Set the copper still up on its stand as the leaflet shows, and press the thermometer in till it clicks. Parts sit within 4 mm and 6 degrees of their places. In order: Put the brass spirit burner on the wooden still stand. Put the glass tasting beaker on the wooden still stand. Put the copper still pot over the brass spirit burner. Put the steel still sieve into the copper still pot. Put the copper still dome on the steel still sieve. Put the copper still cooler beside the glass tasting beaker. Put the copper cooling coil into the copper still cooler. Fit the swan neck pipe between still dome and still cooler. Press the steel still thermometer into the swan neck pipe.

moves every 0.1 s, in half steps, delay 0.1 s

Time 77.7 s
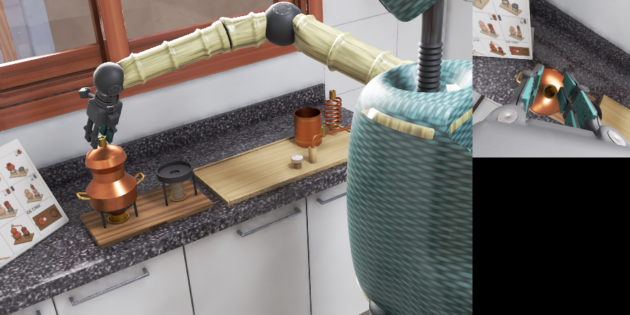C527 R385669636463585538571500570038e522603643

hold
hold
hold
R500500500
R500498500
R500488500
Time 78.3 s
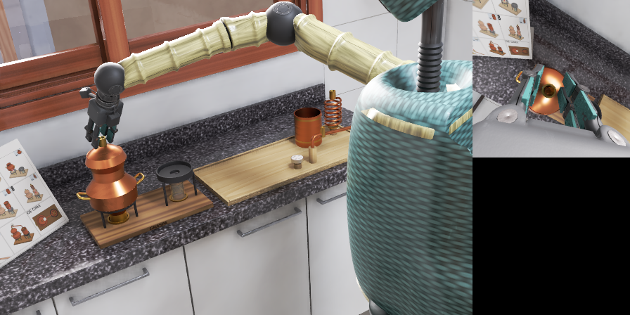C527 R385670637463585538571500570038e522602644

R500474500
R502456500
R504442501
R519446512
R535462523500502498500
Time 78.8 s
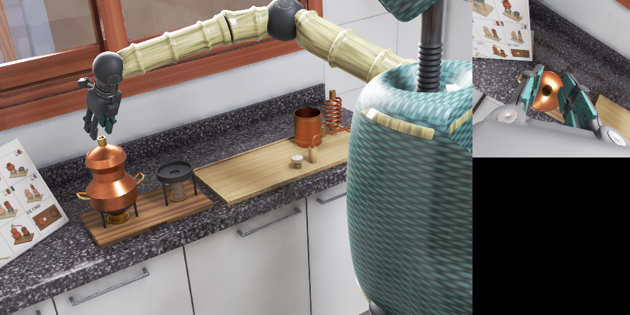C527 R386659637463585538571500570038e525597644

R557480539
R574490552500502500540
R583500558500504500540
R586504560500504500540
R586510560500504498540
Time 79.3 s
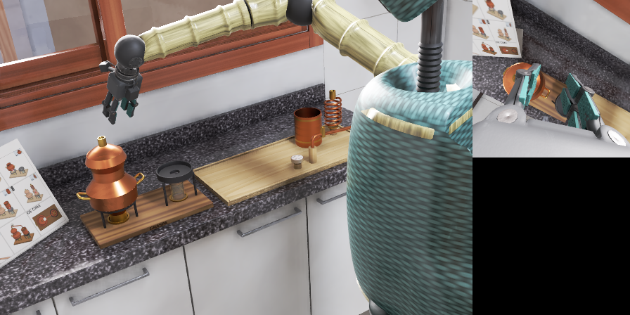C527 R405656650464585539573500569074e544591658

R586514560500504498530
R588516561500504498500
R588518561
R586520560498504498500
R583520558
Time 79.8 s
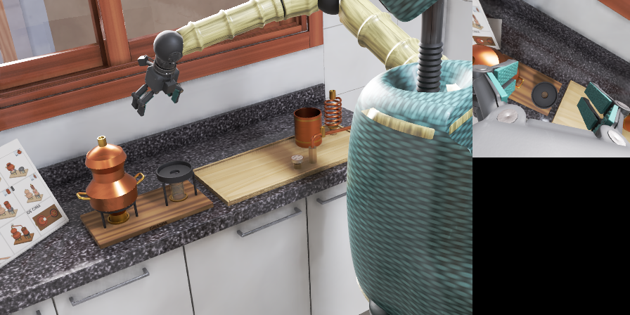C527 R429660667465585540575500567111e567591672

R583520558500504498500e582514540
R586520560
R586522560500504498500
R583520558500504500500
R583522556500504500500
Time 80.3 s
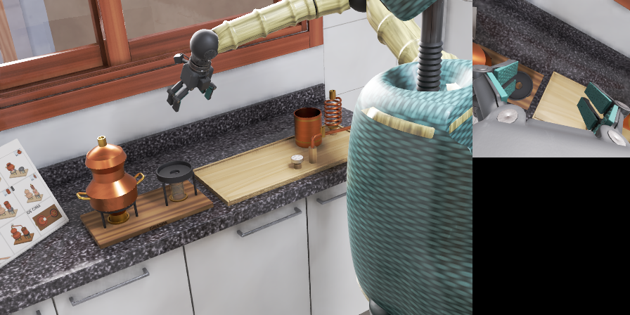C527 R452666683466585540577500564111e590594681

R585524556500504498500
R583524556500504498500
R583524558500504498500e583528518
R583522558500504498500
R583524558
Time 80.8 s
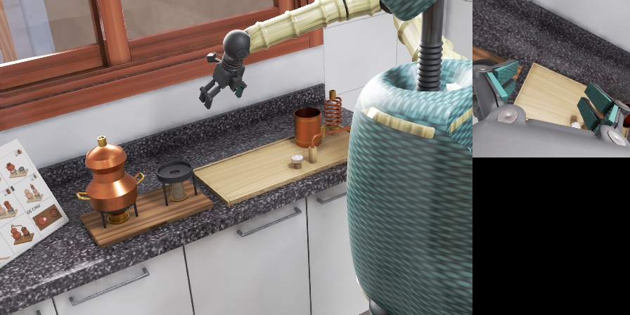C527 R476672699468585541579500562111e614601686

R583524556500504500500
R583526554500504500500
R583528554500504498500
R581528557500504498500
R583528558500504500500e577538496
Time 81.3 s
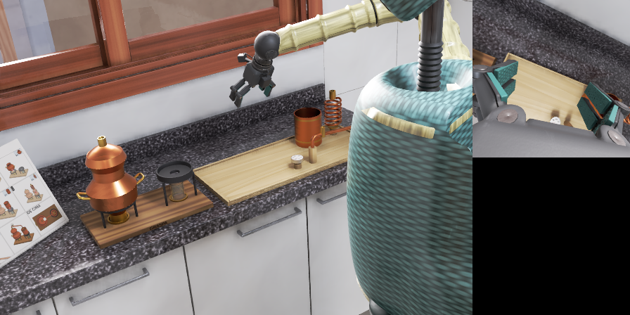C527 R499680715469586542581500559111e636609687

R585528558500504500500e578542494
R585530556500504500500e572538491
R578530553e567538490
R581534555500504498500
R583536556
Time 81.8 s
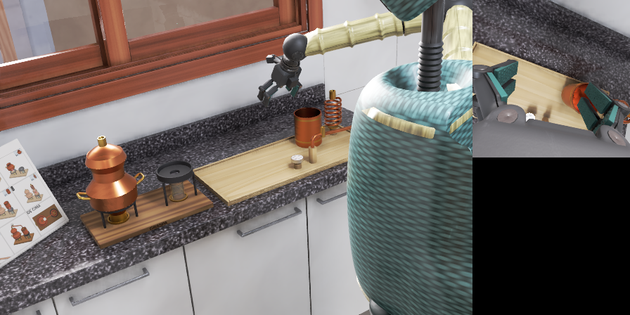C527 R521688731470586542582500557111e657620685

R583540554502504500500
R576544550502504500500
R566548544500504500500
R550546535
R531538520
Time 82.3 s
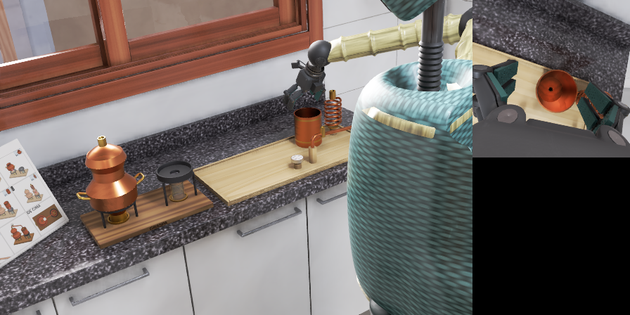C527 R542701746472586543584500554111e670629681

R514528507
R504512499
hold
hold
hold
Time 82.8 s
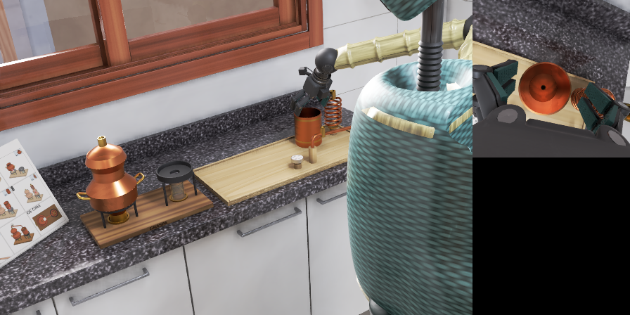C527 R545706747472586543584500554111e671630680

R496498499
hold
R495504497
R495516495
R495528497
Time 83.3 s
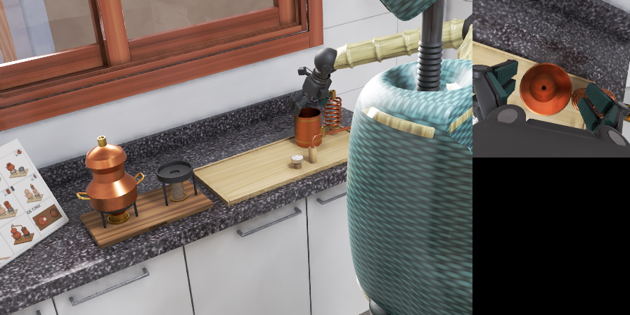C527 R544707747472586543584500554111e670630681

R498540498
R500542498
R500534498
R500520498
R500506498
